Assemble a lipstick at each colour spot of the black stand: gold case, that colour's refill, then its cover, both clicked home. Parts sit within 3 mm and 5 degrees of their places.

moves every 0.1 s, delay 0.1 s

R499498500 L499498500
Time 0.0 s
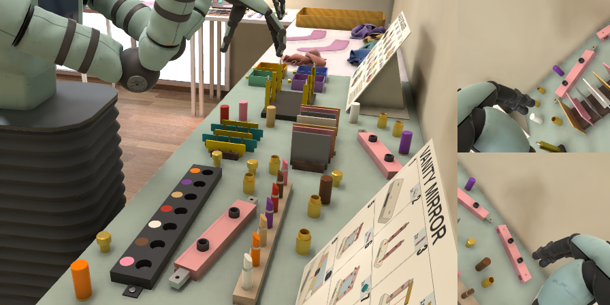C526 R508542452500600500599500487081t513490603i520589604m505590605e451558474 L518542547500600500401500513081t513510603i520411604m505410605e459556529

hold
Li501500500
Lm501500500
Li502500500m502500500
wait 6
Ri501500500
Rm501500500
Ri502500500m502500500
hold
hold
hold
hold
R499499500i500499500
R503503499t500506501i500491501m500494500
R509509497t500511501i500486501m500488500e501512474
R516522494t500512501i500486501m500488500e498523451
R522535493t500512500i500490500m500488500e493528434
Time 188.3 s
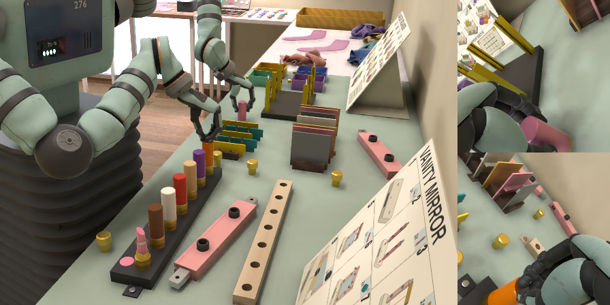C526 R486596477501600500599499485000t511533604i519542603m505544603e431578418 L509614570500600500406500465019t513478604i521446605m505447606e477508600

Rt502503499i501504501m500502501
Rt502501500i501505502
Rt502500500m500504502
Rt502501500m500503502
hold
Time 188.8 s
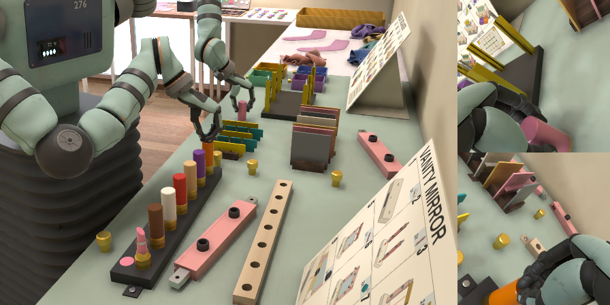C526 R486597477500600500599500485000t511532604i519541603m505544603e431578418 L509614570500600500406500465019t513478604i521446605m505447606e477508600

Rt502503499m500502501
Ri501504502
hold
R500508498t502504499 L501498499
R499498497t502499500i501510502m500507502 L502492497
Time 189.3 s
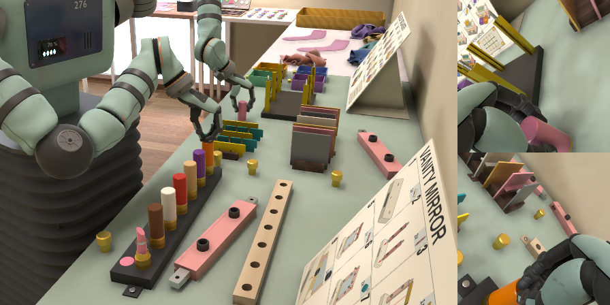C526 R486597477500600500599500485000t511532603i519541603m505544603e431578418 L509614570500600500406500465019t513478604i521446605m505447606e477508600

R498486494t501487501i502517503m501515502e505492495 L503484492
R498475481t501477501i502525502m500518501e511475476 L507477479500502500500
R498470467t500479501i500518501m500519501e508467462 L511474465500504499500
R498471458i499513500m500514500e498474462 L512477455500506499500
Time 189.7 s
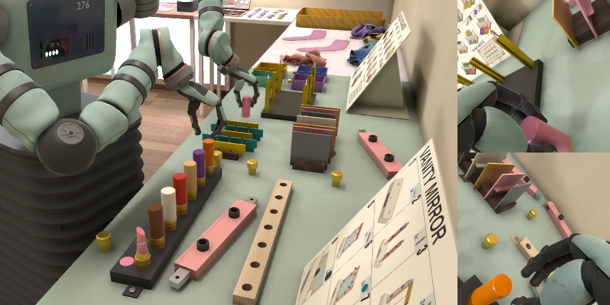C526 R486588469500600500599500485037t513514605i521564606m505563605e434570408 L513605561500600500405500468019t513478604i521446605m505447606e475506601

R499473454m500508500 L512482450500506500500
R500474454 L512485448500506500500
R500475454 L510487448500507500500e539503470
R500476454 L507489447500508500500e540500465
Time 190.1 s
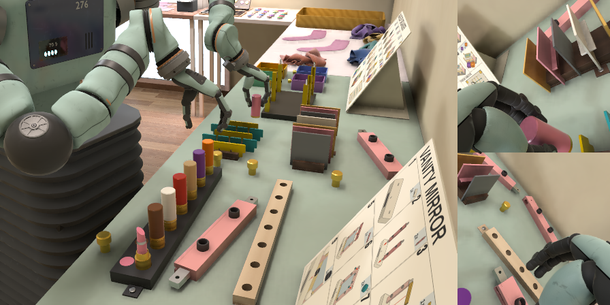C526 R487577449500600500599500486049t512509605i520570606m505570605e428563393 L518599539500600500403500478019t513478604i521446605m505447606e490509592

R499476453 L505489447500509499500
R499477453 L502490446499509500500
R499477453e482491480 L501490446499509500500
R499477453e482492483 L499491446500509500500
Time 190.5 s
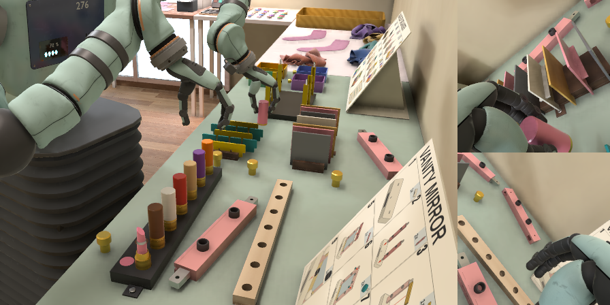C526 R487567428500600500599500486049t512509605i520570606m505571605e420558382 L521595515500600500400500491019t513478604i521446605m505447606e505509574

R499477453e483490484 L496493447500509500500
R499477453e484490486 L494493447499510499500
R499478453e486491488 L492493446499510500500
R500478453e488491490 L490493447499510500500
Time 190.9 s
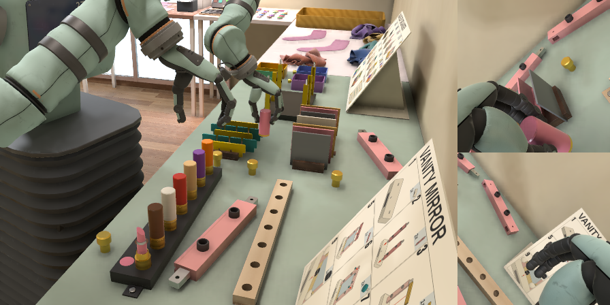C526 R488557407500600500599500486049t512509605i520570606m505571605e412553375 L519593491500600500400500506019t513478604i521446605m505447606e513507552

R500480453e490491491 L488494448499510500500
R499481456e493492493 L486494448499510500500
R499484462e496494496 L484494449500510500500
R499490473 L482494450500511500500
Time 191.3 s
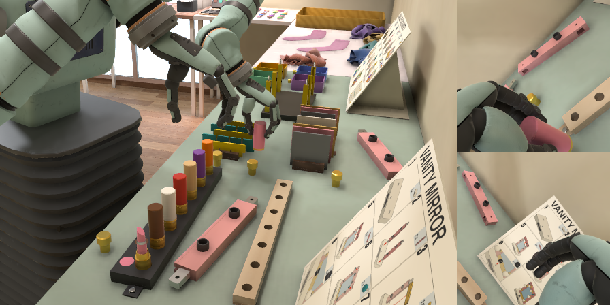C526 R488550387500600501599500486049t512509605i520570606m505571605e409549372 L514591467500600501402500521019t513478604i521446605m505447606e515507531

R499495484 L480495451499510500500
R499497493 L478495452499510500500
L476495453499510500500
L475496453499509500500
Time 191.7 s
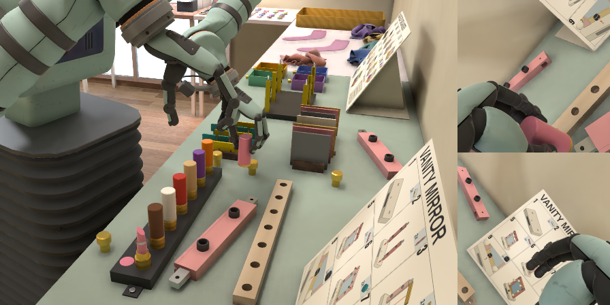C526 R488549382500600500599500485049t512509605i520570606m505571605e408548371 L504589445500600501407500536019t513478604i521446605m505447606e511509512

L473496454499509500500
R499499501500501500500 L471496455499509500500
L469497457499508500500e480506464
L468497459499508500500t501490497i499506498
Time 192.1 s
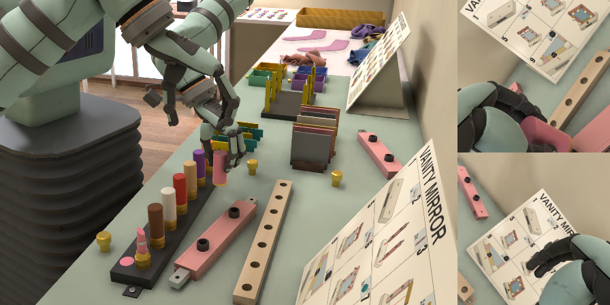C526 R488549382500600500599500485049t512509605i520570606m505571605e408548371 L492588424500600501412499547019t513478604i521446605m505447606e503511495

L466496460499508500500
L465497461499507500500
R500498502 L464498463499506500500
L465499467499505500500
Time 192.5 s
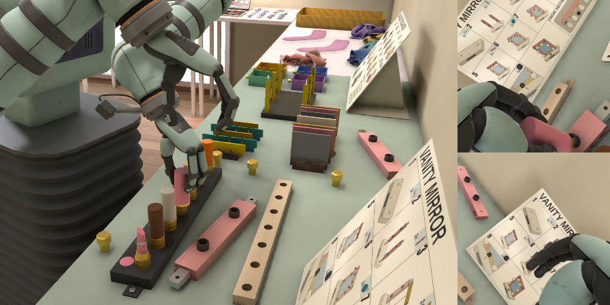C526 R488549382500600500599500485049t512509605i520570606m505571605e408548371 L476588406500600501418499557019t513479604i521446605m505448606e491515480

L467499472498504500500
L475500481498503500500
L485501489
L494500496
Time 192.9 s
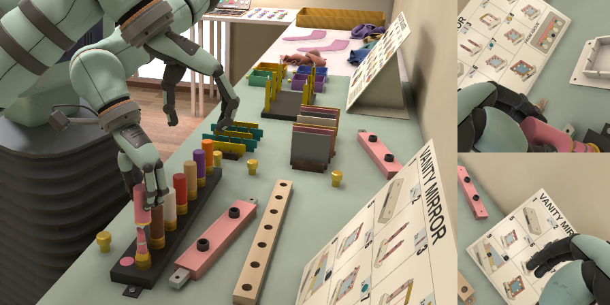C526 R488549382500600500599500485049t512509605i520570606m505571605e408548371 L465588396500600500420500560019t513479604i521446605m505448606e482519472

hold
hold
hold
hold
hold
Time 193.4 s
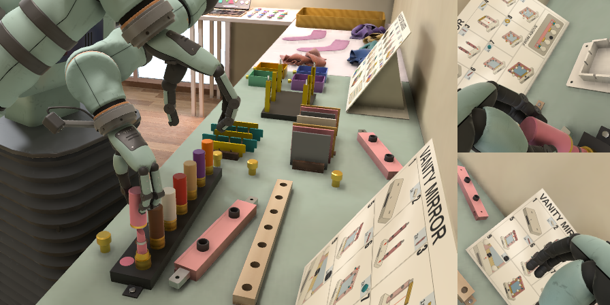C526 R488549382500600500599500485049t512509605i520570606m505571605e408548371 L465588396500600500420500560019t513479604i521446605m505448606e481519472

R500498502 L500498502
R501498503 L500498503
hold
L500499503
R499498502 L500499502
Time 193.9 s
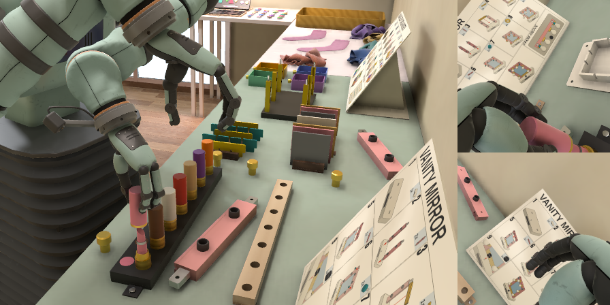C526 R489549383500600500599500485049t512509605i520570606m505571605e408548371 L465588397500600500420500560019t513479604i521446605m505448606e482519472

hold
hold
L501500502
L501504502
L500510502
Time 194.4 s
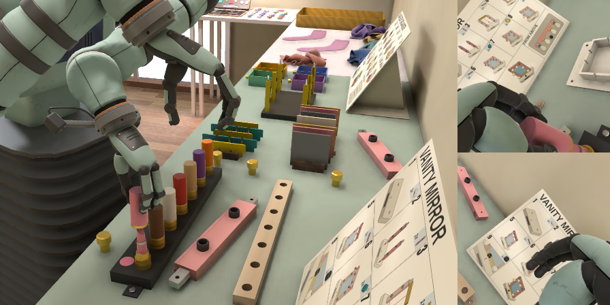C526 R489549383500600500599500485049t512509605i520570606m505571605e408548371 L465589397500600500420500560019t513479604i521446605m505448606e482520472

L500515501
L500519501
L499520502
L499516502
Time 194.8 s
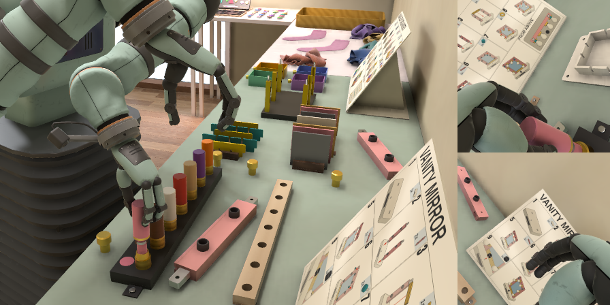C526 R489549383500600500599500485049t512509605i520570606m505571605e408548371 L465597397500600500420500560019t513479604i521446605m505448606e481525471

L500511502
L500507502
L500504501
L499501501
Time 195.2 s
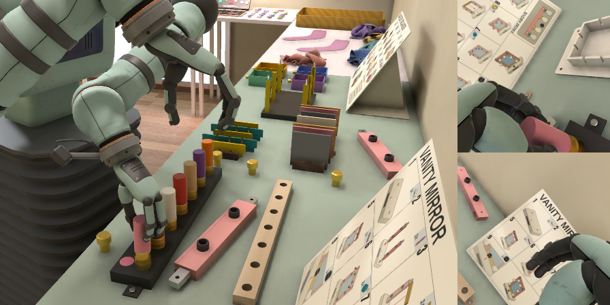C526 R489549383500600500599500485049t512509605i520570606m505571605e408548371 L465602397500600500420500560019t513479604i521446605m505448606e481528471

hold
L500499502
hold
Lt501493499i499503499m500504498
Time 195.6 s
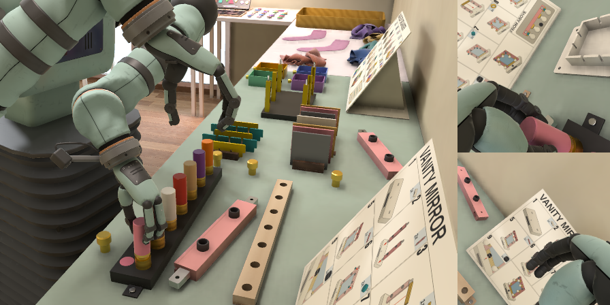C526 R489549383500600500599500485049t512509605i520570606m505571605e408548371 L465603397500600500420500560019t513479604i521446605m505448606e481529471

L499500501t500498500i500501500m500501500
L499501501t500501500i500499500m500499500
Lt500501500i500498500m500498500
Lt500502500i500498500m500498500
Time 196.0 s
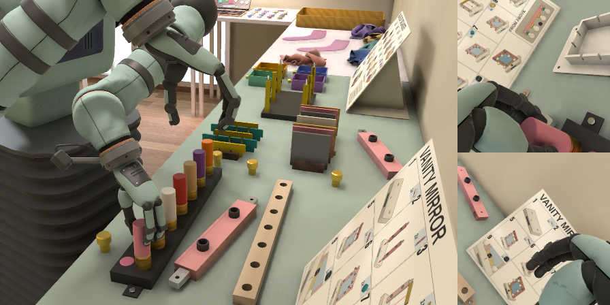C526 R489549383500600500599500485049t512509605i520570606m505571605e408548371 L465604397500600500420500560022t514480605i521445605m506447606e480529471

L500493501t500502500i500497500m500497500
L500488501t500504500i500495500m500493500
L499482502t500502500m500493499e501487500
L499480502t499500500
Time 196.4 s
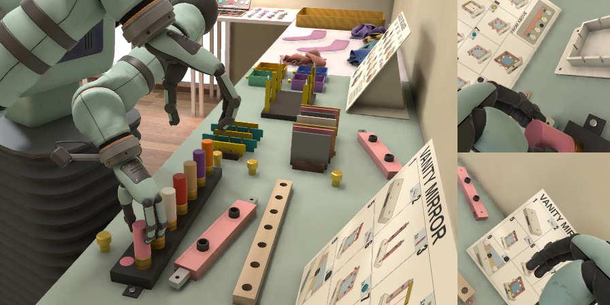C526 R489549383500600500599500485049t512509605i520570606m505571605e408548371 L465601397500600500420500560029t513483605i521441605m506442606e481526471

L498483501
L497488501i499499500
L498493501
hold
